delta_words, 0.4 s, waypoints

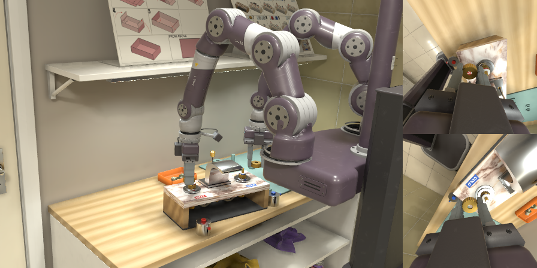R 210 521 1402, 1 100 0, -100 1 6, 35. L -17 527 1259, 1 100 0, -10 0 100, 34. Base. Camera 686, 1 29 96, 100 -4 0

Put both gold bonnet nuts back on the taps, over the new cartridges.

R left 21 up 4 away 1 ccw 44 close 10 L right 8 up 5 away 13 tipnear 1 ccw 49 close 34 B500500500
